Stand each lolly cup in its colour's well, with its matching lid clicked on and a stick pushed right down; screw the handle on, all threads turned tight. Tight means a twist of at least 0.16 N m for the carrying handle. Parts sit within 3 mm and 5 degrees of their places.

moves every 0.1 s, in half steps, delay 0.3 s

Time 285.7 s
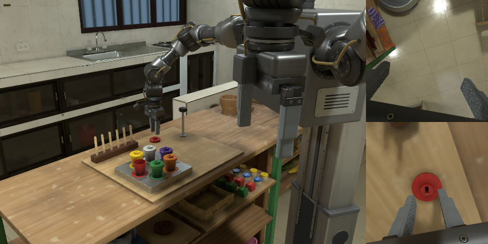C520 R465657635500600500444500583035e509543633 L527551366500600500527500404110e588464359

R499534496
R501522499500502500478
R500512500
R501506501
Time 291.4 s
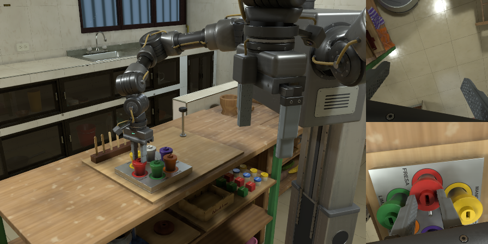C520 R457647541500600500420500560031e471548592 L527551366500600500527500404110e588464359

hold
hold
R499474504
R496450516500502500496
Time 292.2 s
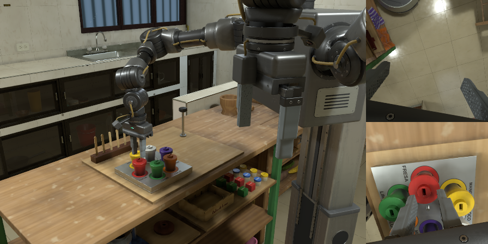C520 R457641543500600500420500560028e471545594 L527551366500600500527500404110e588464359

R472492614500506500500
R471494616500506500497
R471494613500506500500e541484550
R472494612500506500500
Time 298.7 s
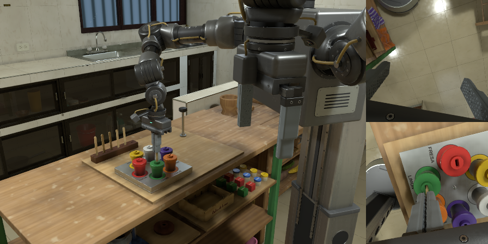C520 R474638536498600497428500569002e470539593 L527551366500600500527500404110e588464359

R500504500
hold
hold
hold
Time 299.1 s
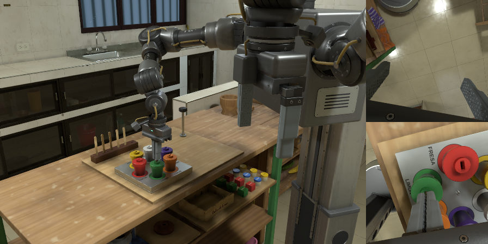C520 R474643537498600497428500569009e470544592 L527551366500600500527500404110e588464359

hold
R501498499
hold
hold
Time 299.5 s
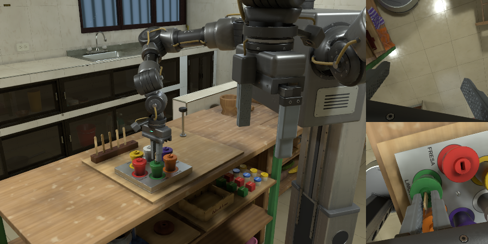C520 R474644537497600497428501569014e471544592 L527551367500600500527500404110e588464359

R500470500
R499440504
R494424523
R490434547503500500500
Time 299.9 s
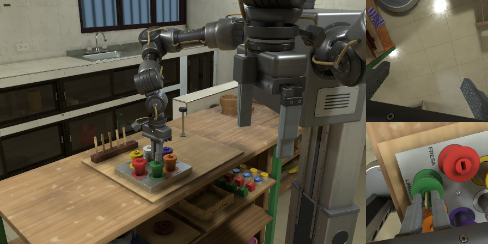C520 R474644537497600497428500569014e470544592 L527551366500600500527500404110e588464359

R480456579
R471482602503500497500
R464500617e563486590
R458506617501500499503
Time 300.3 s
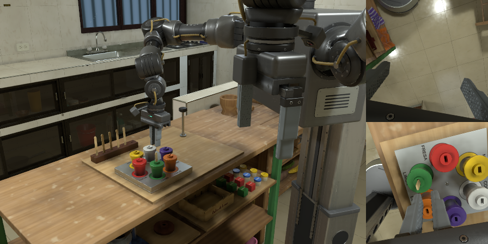C520 R472630542497600497428500569014e472536598 L527551366500600500527500404110e588464359

R453506614501500499500
R448506607
R441504603
R436506600503500500500
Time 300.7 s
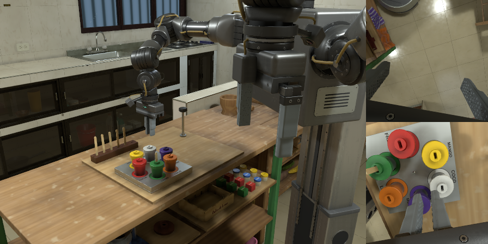C520 R465630565498600498428500569014e484532614 L527551367500600500527500404110e588464359

R429506599
R424508594
R417508590501500499500e479500481
R419510583e468502470
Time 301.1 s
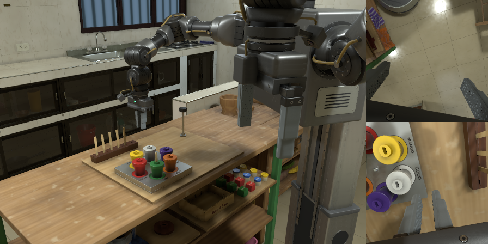C520 R454631585499600499428500569017e493533623 L527551366500600500527500404110e588464359

R430514563503500500500e462506464
R450520546
R473516524
hold
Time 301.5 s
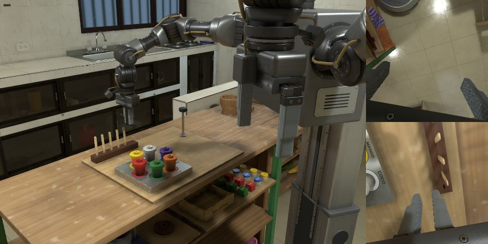C520 R438632603501600499428501569017e490533620 L527551367500600500527500404110e588464359

hold
hold
R500500500
R497502497
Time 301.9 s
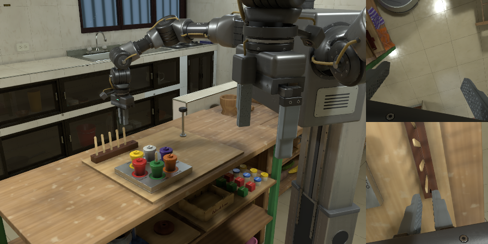C520 R433635608501600500428500569017e485535616 L527551366500600500527500404110e588464359

R496506496
R496520496
R497538497
R499548499
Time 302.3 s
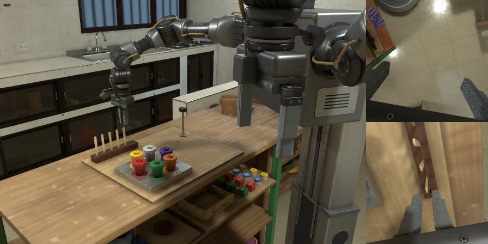C520 R433635608500600500428500569017e485535616 L527551366500600500527500404110e588464359

R500544500
R500532500500500500483
R500516500
R501506499
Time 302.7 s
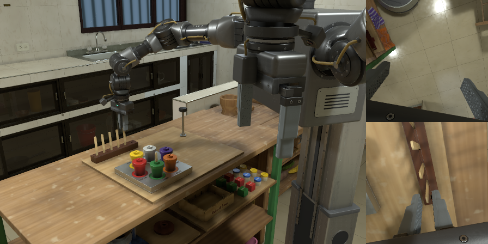C520 R432643607500600500428500569017e484538613 L527551366500600500527500404110e588464359

hold
hold
hold
hold
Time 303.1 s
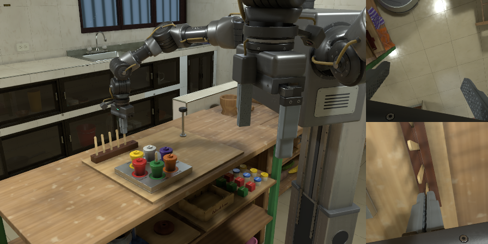C520 R432646607500600500428500569002e483541612 L527551366500600500527500404110e588464359

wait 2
R500472500
R501440499
R514412492
R533406482499500501500
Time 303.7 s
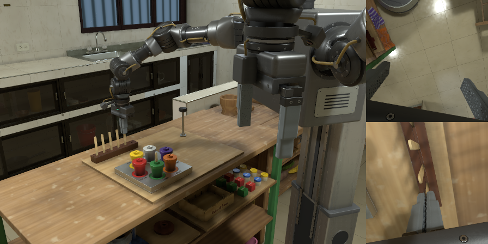C520 R433646607500600500428500569002e483541612 L527551366500600500527500404110e588464359

R561426465
R584452451
R597476438
R597486433499500499500
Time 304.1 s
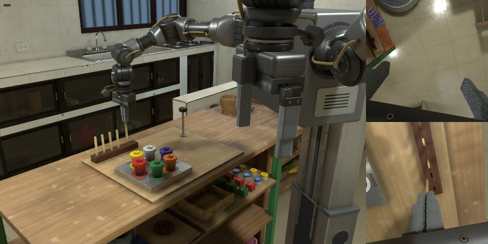C520 R436629605499600500428499569002e488533618 L527551366500600500527500404110e588464359

R594490424e524494519
R590492420497500500500e511494506
R585492413
R581492409
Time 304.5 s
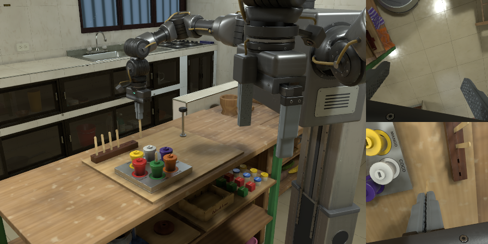C520 R455624593499600500428499569002e498530627 L527551367500600500527500404110e588464359

R574490404
R567492403499500499500
R563492399497500500500e433494434
R559496397e423494416
